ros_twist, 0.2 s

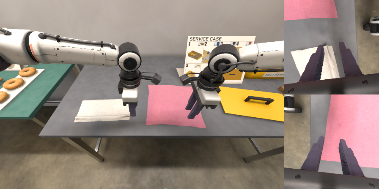R 407 -214 101, 0 0 -100, 100 -7 0, 35. L 418 41 100, 0 2 -100, -100 1 0, 35. Base. Head 0 48. Camera 149 1 503, 67 0 -74, 0 -100 0

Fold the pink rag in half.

right_twist: {linear: {x: -0.035, y: -0.225, z: -0.009}, angular: {x: -0.01, y: -0.02, z: -0.08}}
right_gripper: {position: 0.035}
left_twist: {linear: {x: -0.022, y: -0.229, z: -0.009}, angular: {x: 0.02, y: 0.01, z: -0.02}}
left_gripper: {position: 0.035}
cmd_vel: {linear: {x: 0.000, y: 0.000}, angular: {z: 0.00}}
head: {pan: 0.00, tilt: 0.00}
